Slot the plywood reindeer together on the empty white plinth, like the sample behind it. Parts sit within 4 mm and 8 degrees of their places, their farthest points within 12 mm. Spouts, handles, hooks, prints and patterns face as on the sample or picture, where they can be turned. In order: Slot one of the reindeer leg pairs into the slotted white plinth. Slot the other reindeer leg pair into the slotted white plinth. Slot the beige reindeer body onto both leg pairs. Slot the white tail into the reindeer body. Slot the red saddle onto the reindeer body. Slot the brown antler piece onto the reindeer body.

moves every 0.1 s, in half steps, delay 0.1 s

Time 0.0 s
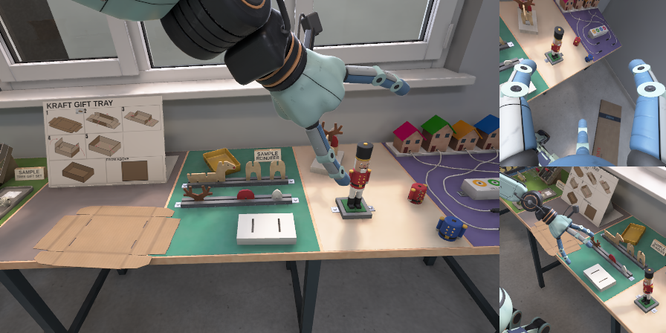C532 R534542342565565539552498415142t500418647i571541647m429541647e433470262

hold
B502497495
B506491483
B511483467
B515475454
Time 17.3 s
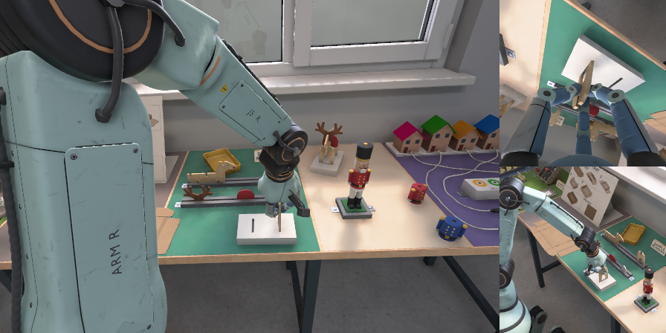C532 R514614379503595532400501505000t500491645i504505644m495505643e467500308

R501500501500500500500
hold
hold
hold
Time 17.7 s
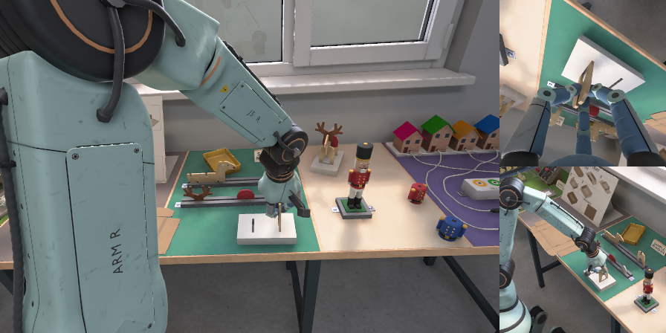C532 R514614379503595532400501505000t500491645i505505645m495505644e467500308

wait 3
R500504500
R500508500
R499514501
R499518501
R501522501
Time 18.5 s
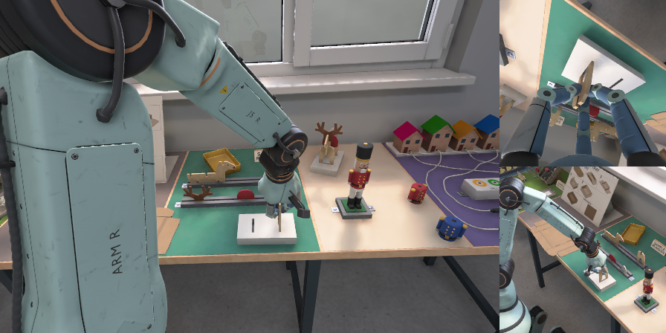C532 R514615379503594533400501505000t500491645i504505644m495505643e467500308

R501526501
R499498501m526482477
R499494501
hold
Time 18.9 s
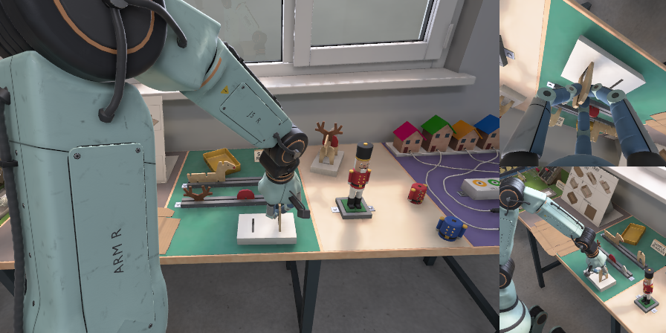C532 R514615380503595532400501505000t500491645i505505645m495505644e467500308

R500500500
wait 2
Rt500515492i484489488m516489489
R500500500t500501499i498499499m502499499
Rt500498500i501501500m499501500
Rt500497500i503502500m497502500
Rt500497499i503501499
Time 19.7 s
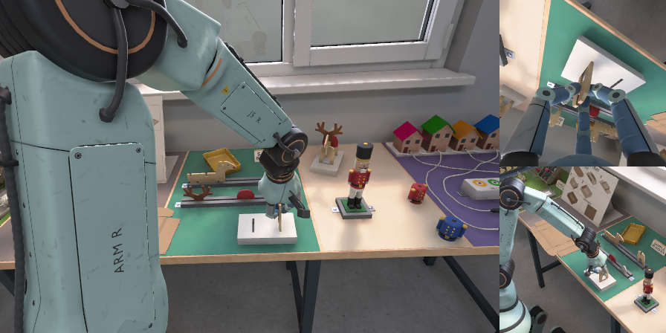C532 R514615380503595532400501505004t500488646i506506646m494506644e468500308

hold
Rm499500500
hold
R499492501494500500500
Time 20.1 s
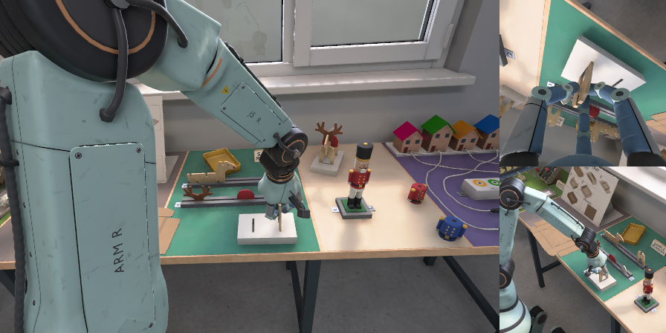C532 R514615380503595532400501505009t500485645i509508645m492508644e468500308

R497484503489500501500
R499480501483500501500t500499501i503501501m498500501
R499480501480500501500i504501501m496501501
R501480501480500501500t500498501i504501502m495501502
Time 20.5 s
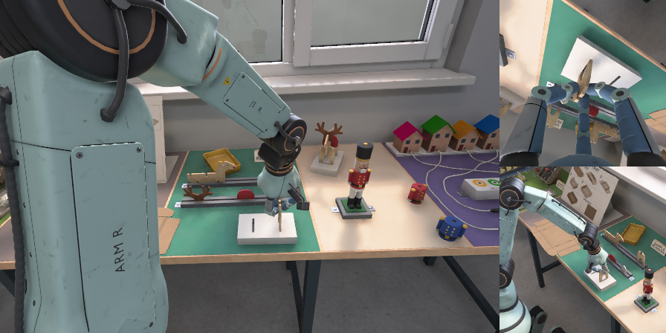C532 R513612380502597525400501504010t500485645i510508645m491507644e468500309

R501482501480500501500i503501501
R500482503480500501500i502500501m497500501
R500480503480500501500
R503484503483502501500
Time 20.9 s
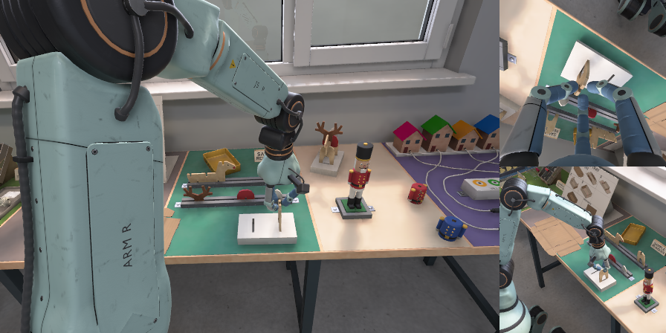C532 R513608380501599511400500504016t500483646i514509646m487508646e469502312

R504492504489500501500i501500500
R502496504
hold
hold
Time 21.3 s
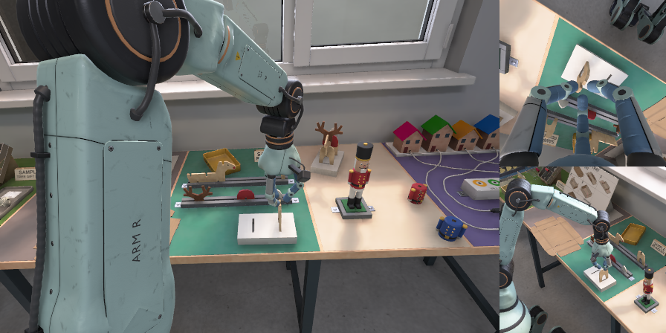C532 R514606381500600502400500504017t500483646i514508646m486508646e470503315

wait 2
Rt500505500i496498500m504498500
hold
Rt500505500i496498500m504498500
Rt500505500i496497500m504498500
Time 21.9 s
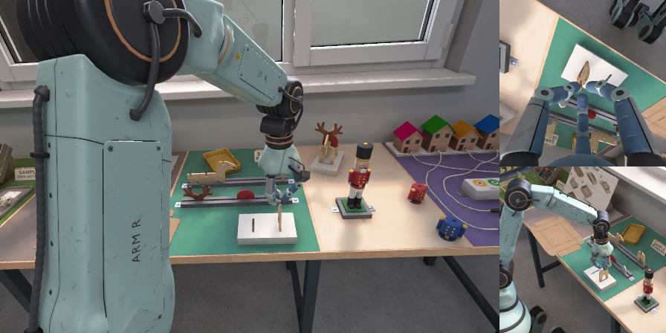C532 R513606381500600502400500504010t500487646i512507647m489507646e470503315

Rt500505500i496497500m504498500
Rt500505500i496497500m504498500
Rt500505500i495498500m504497500
Ri495498500m504497500
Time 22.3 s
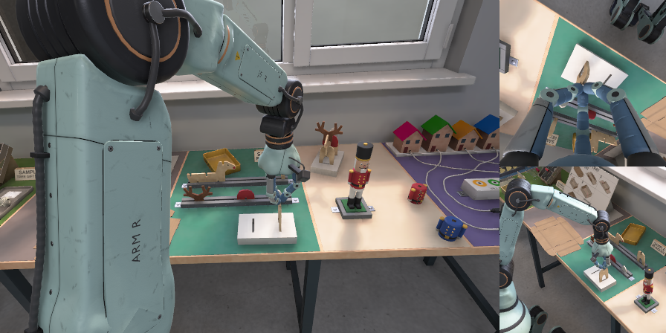C532 R513606381500600502400500504001t500493647i508504647m492505647e470503315

R500504500t500504498i494497497m505497497
R499510501t500506497i493496496m506496496
R499514501m506496496
R499516501m506496497
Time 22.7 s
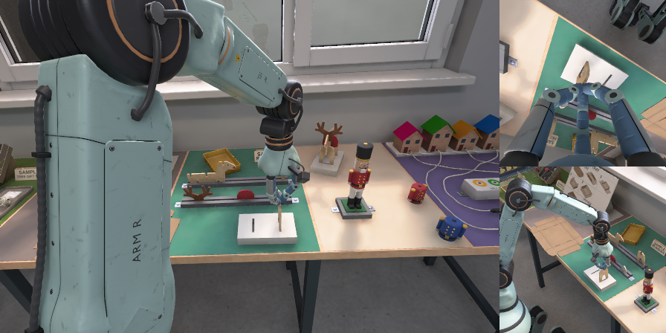C532 R513607381500600502400500504000t500493647i507504647m493504647e471503315

R501520501
R501526501
R500532500t500505497i495498498
R499534499m506498497
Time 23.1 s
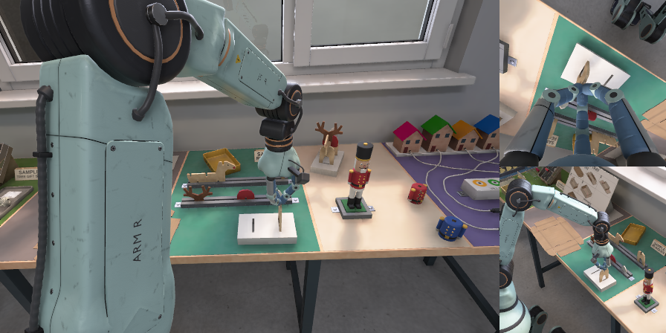C532 R513608381501600502400500504000t500493648i506503646m493503646e471503315

R500524497i495499498m506498498
R501514499m505499498
R500504500t500515492i484493491m517492490
R500496500t500525484i473486478m527486478
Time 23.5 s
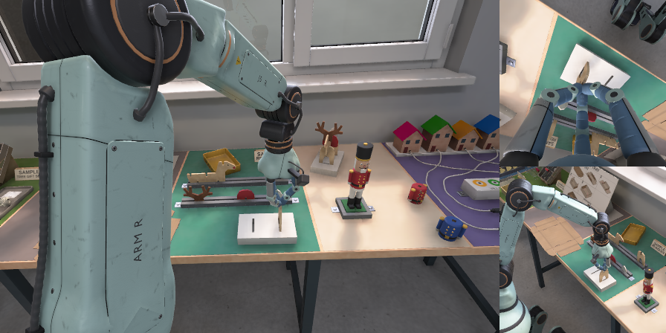C532 R513608381500600502400500504000t500492647i506503646m494503646e471504316

R500494500t500529480i468482471m532482471
R500494500i468482471
Ri468481471m532481471
hold
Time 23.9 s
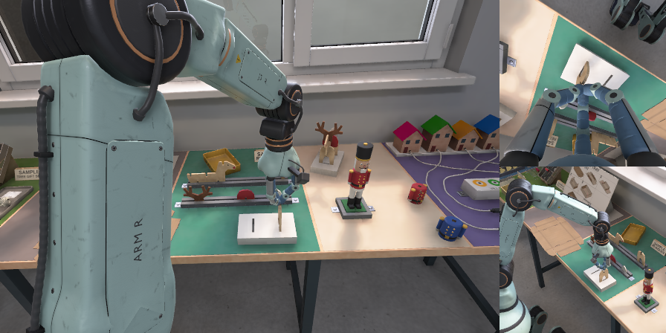C532 R513607381500600502400500504000t500495646i505504646m495504646e471503315

Rt500521486i474485479m526485479
Rt500515490i481489486m519489486
Rt500509495i489494493m511494493
R500494500500502500500t500505496i492496494m508496494
R500482503501504499500t500494498i503503498m497503498
R501476511504514498500t500482499i515510500m484510500
R501480520507530495500t500478500i520513501m480512501
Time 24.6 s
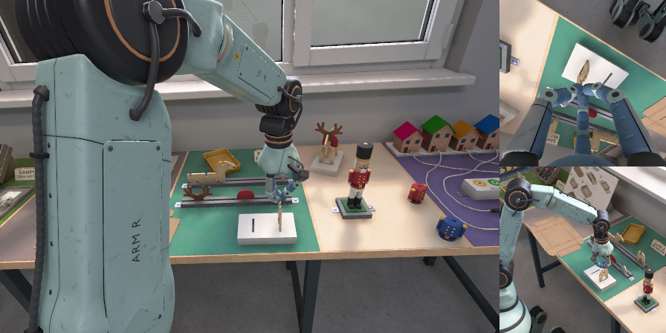C532 R513605382501600503400501507002t500491645i507505645m493505645e470503314

R502484534507542493500t500482501i516510502m484509502
R503486554508550491500t500492501i509505501
R504490571509556490500i503501500
R506494580509556490500m499500500
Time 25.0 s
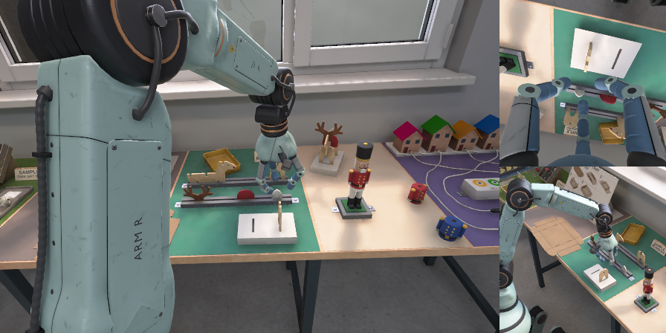C532 R514601391508599507408505539043t500471646i525516647m475515647e470504316

R506496589511556491500i500499500
R505500596512556489500t500501500
R504504598512556489500m500499500
R505506596511556491500t500501500i499499500m501499500
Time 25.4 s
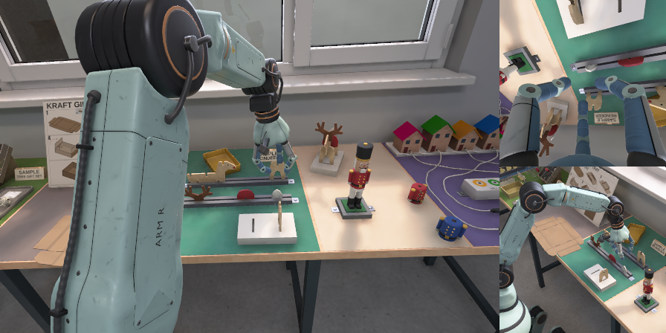C532 R515601411518598508433506574042t500471646i525515647m475515647e473510327

R506510589511556491500
R506514580512556489500
R504516568512554489500
R503516551511548491500
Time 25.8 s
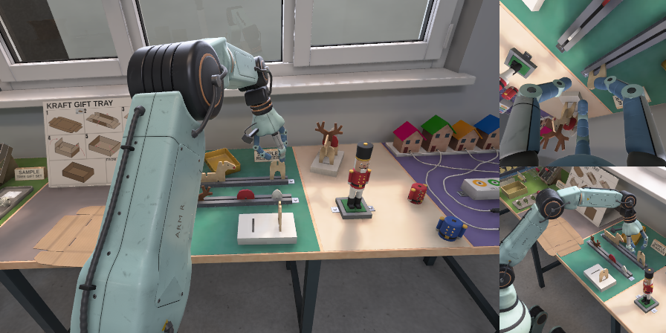C532 R517604432529596504475503597040t500472646i524514647m476514647e475527346

R503516535507540493500
R501516523505530494500
R499518513505520497500
R500518506
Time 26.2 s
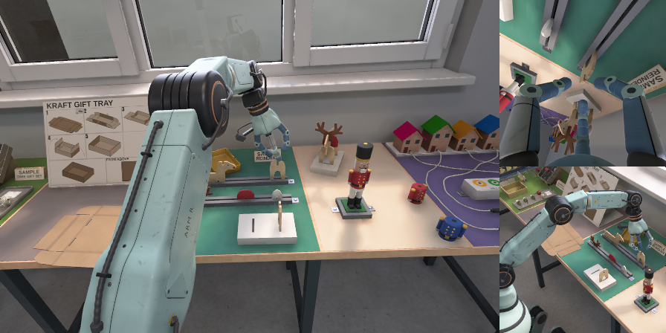C532 R517608437533594501500500600040t500472646i524514647m476514647e476535353

R501516501
hold
hold
hold
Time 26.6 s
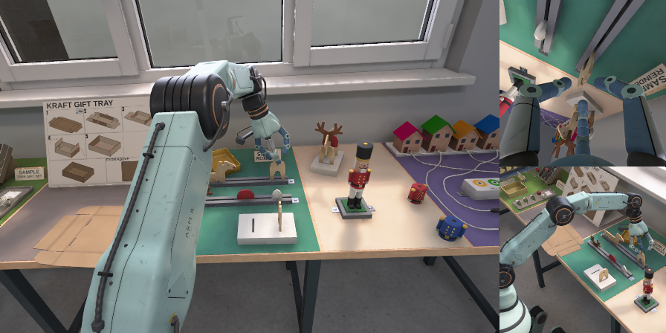C532 R517610437533594501500499600040t500472646i524514647m476514647e476536353

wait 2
R500512500t500505500i496497500m505497500
R500526500
R500532500t500505500i496497500
R500532500t500505500i496498500m505497500
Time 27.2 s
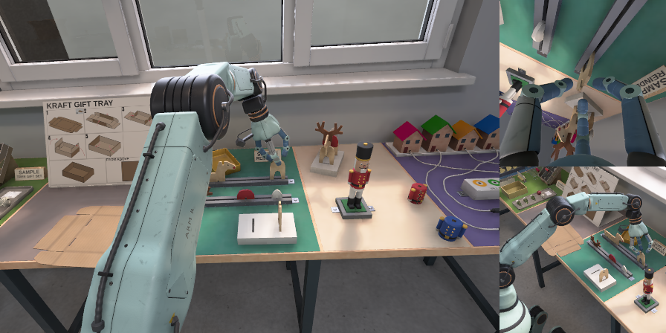C532 R517612437533594501500499600034t500475646i522513647m479512647e476536353

R500526500t500505500i496498500m505497500
R500518500t500505500i496498500m505497500
R500510500t500505500i496497500m505497500
Rt500505500i496497500m505497500
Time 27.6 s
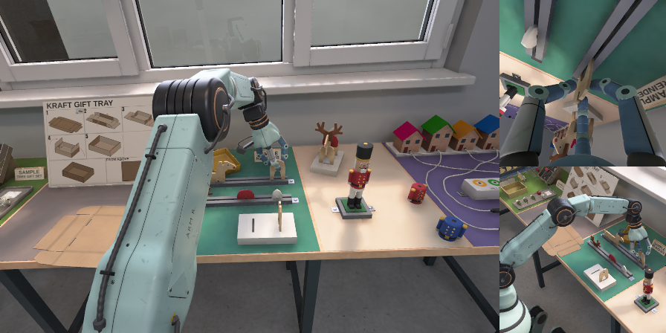C532 R517618437533594501500499600022t500481646i518510647m484509647e476538354

Rt500505500i496497500m505497500
Rt500505500i495498500m505497500
Rt500505500i495498500m505497500
Rt500499500i495498500m501499499
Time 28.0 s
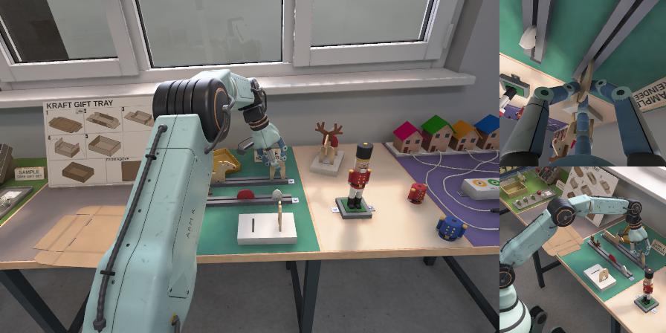C532 R517618437533594501500499600010t500487647i512507647m490506647e476538354

Rt500499500i495497500
Ri495496499
Ri495496499
Rt500507497i493495496m507496497
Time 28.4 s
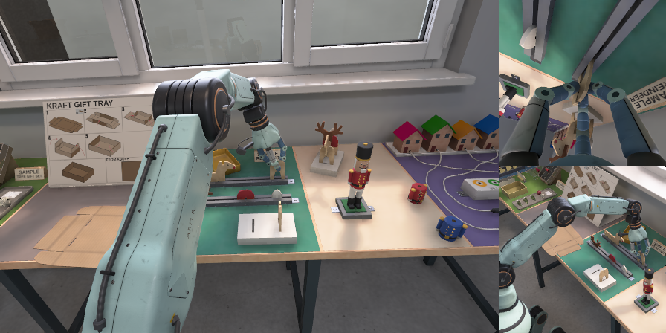C532 R517618437533594501500499600007t500486647i508505647m490506647e476538354

Rt500517491i482489486m519489487
Rt500526484i472483475m528483477
Rt500527482i471482472m528483474
Rm528483474
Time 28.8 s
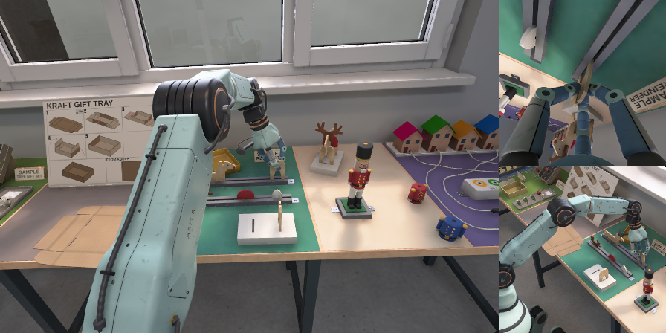C532 R517618437533594501500499600000t500489646i505504646m494504645e476538354

R500496500m528483475
R500482500
R500468500
R498460496500494500500i471482473
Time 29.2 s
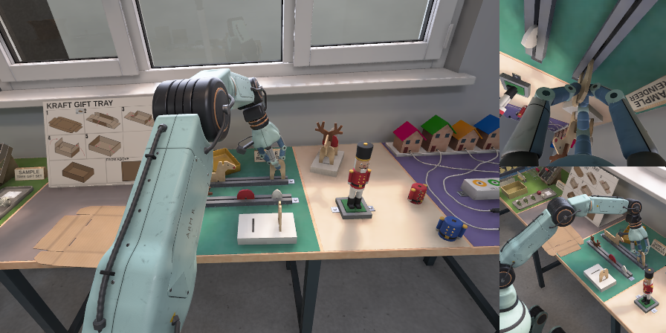C532 R517617437533594501500499600000t500489646i505504646m495504644e476537354

R497458489500484500500
R491462474500466500500
R483468456500450500500
R475474435500442500500
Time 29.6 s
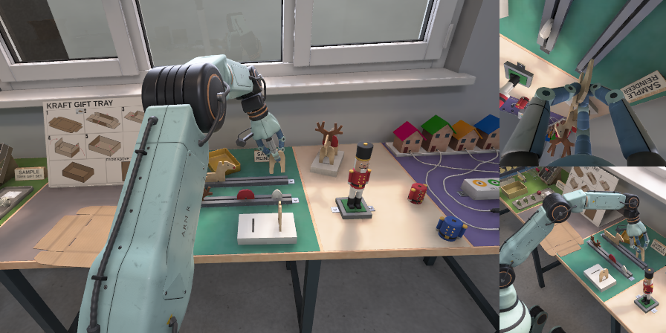C532 R516608435533594506486499599000t500489646i505504646m495504644e475529348

R468480418500440500500
R464486406500438500500
R462492396499438499500
R460500392497438500500
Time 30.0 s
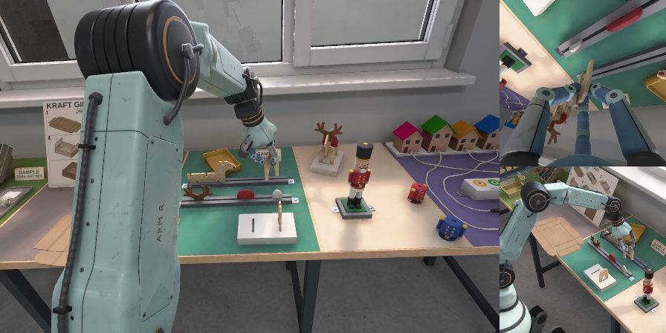C532 R510603418528594521444498583000t500489646i505504646m495504644e469510328

R460506392496438502500
R462512399497438500500
R467516408497438500500
R473516428497442500500
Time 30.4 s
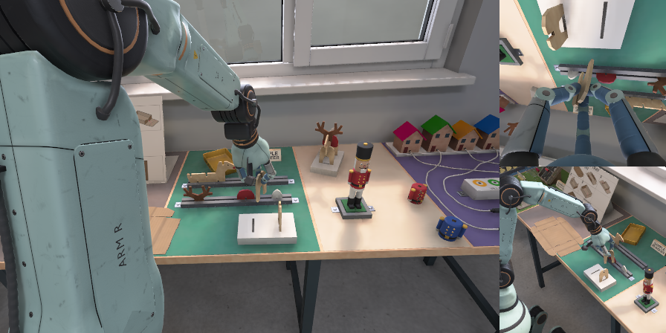C532 R501604395516593532412499548000t500489646i505504646m495504644e463499306

R480518447499448501500
R487518464499456501500
R492516479500466500500
R495520490499480499500
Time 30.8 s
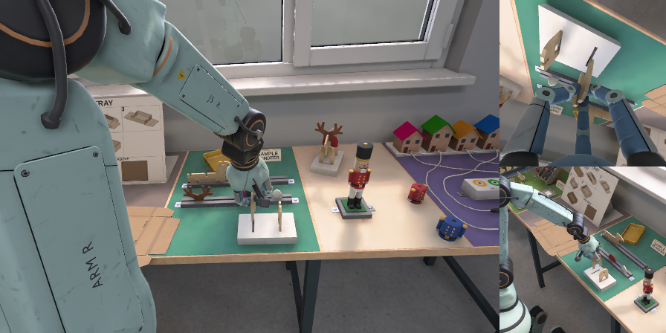C532 R496607382504593536401499512000t500489646i505504646m495504644e460497298

R498522496
R501514499
hold
hold
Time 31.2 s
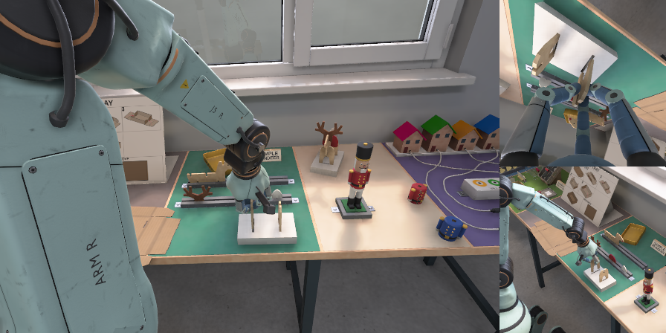C532 R496611381501594535400500503000t500489646i505504646m495504644e461497299

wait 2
R500500500499500501500
R500502500499502501500
R501504499
R501506499
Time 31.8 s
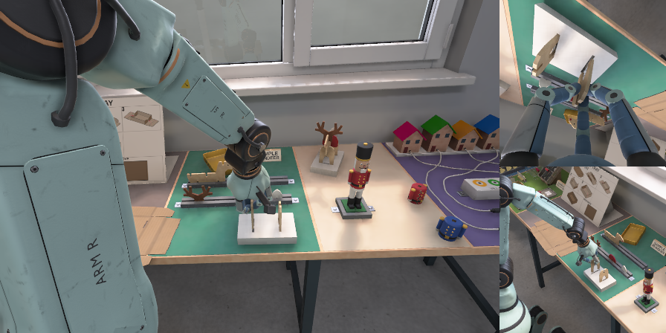C532 R496611381501594535400500504000t500489646i505504646m495504644e461498300

R500508500499500499500
R500510500
R500510500
R500510500
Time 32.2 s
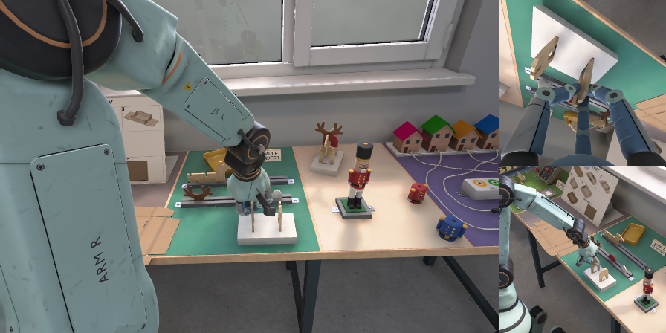C532 R496613381502594534400500504000t500489646i505504646m495504644e462498301

R500512500
R500514500t500525484
R499518501
R500500500
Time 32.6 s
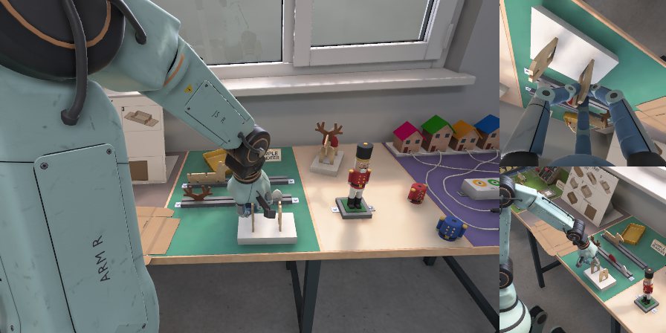C532 R496614381502594534400501504000t500490645i504504645m495504644e462498302

hold
hold
hold
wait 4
R500500500503500500500
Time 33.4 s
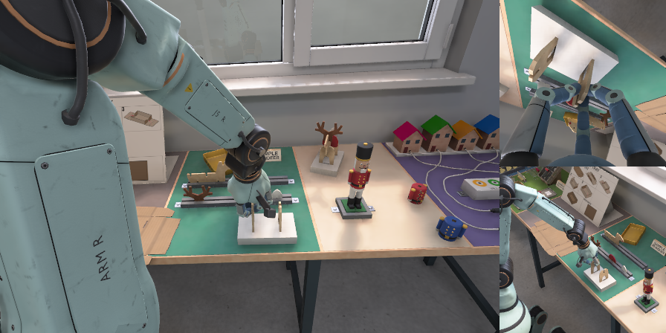C532 R496614380502594534400500504000t500489646i505504645m495504644e462498301

hold
R500502500
R500506500
R500510500
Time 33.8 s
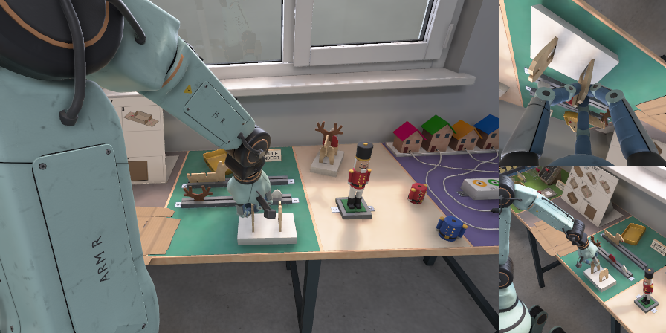C532 R496614380502594535400500504000t500489646i505504645m495504644e462498301

R500512500
R500516500
R500518500
R499520501
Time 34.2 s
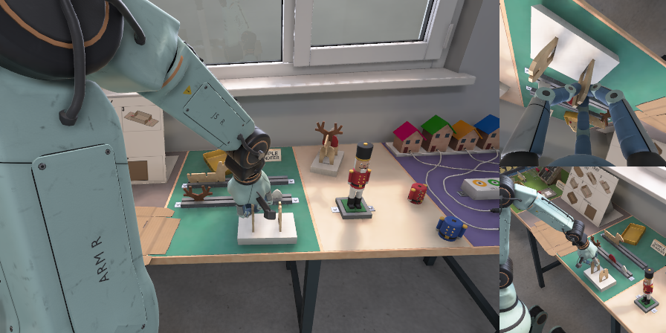C532 R497614380502593536400501504000t500490645i504504645m495504644e462498301

R501500501500500500500
hold
hold
hold
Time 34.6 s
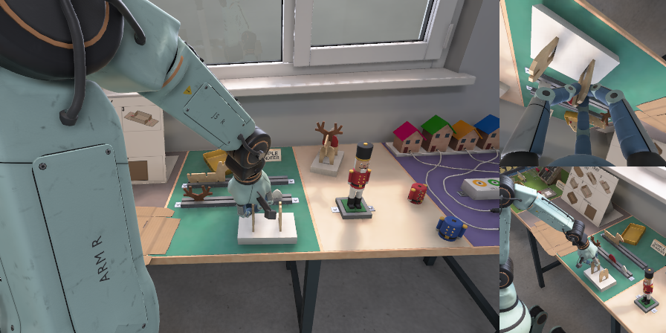C532 R497614381502593536400501504000t500490646i504504645m495504645e462498301

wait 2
R500502500
R500504500
R500508500
R500514500
R500518500
R500522500
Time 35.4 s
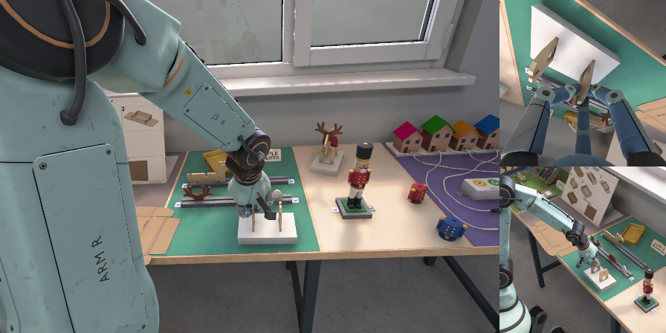C532 R497614381502593536400501504000t500490645i504504645m495504645e462498302

R501500501500500500500
R499498501
hold
hold
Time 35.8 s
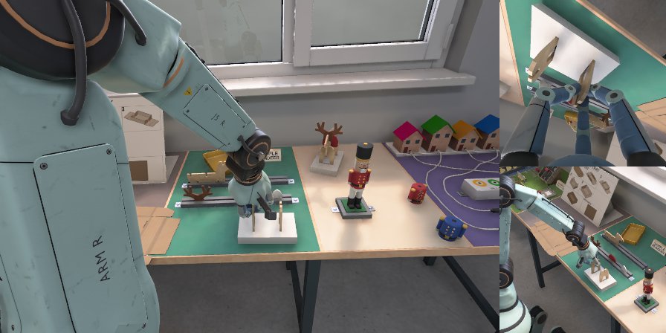C532 R497614381502593536400501504000t500490646i504504645m495504645e462498301

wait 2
R499502499499500501500t500522487i475484478m524485480
Rt500510495i488493492m511493493
Rt500499500i501500500m499500500
Rt500497500i502501500m498501500
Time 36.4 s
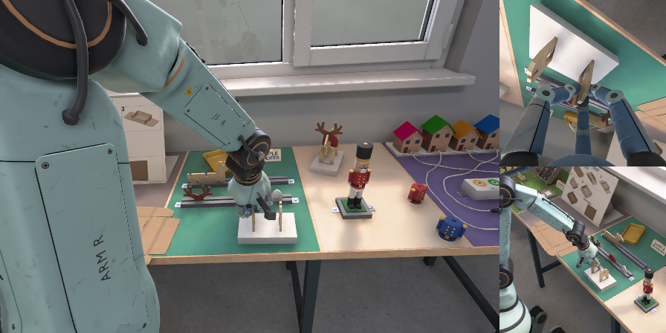C532 R497614381502593536400500504001t500489646i505505646m494505645e462498302

Rt500496500i504502500m496502500
hold
Rt500498500
Rt500500499i505502500m498501500
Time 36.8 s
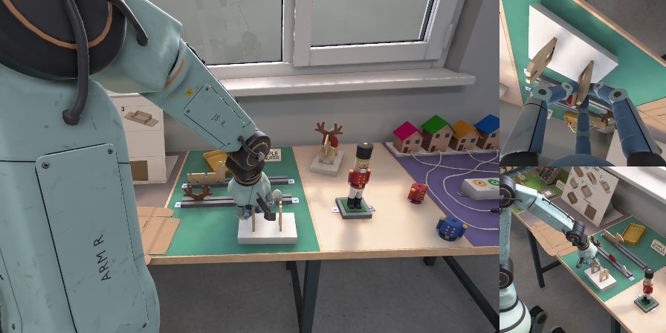C532 R497615381502593536400500504010t500484646i509507646m490507645e462498302

R501494501499500499500t500499500i505502500m497501501
R502488504496500499500m496501501
R499484504490500499500t500499501i503501501m497501501
R500484503483500501500m498501501
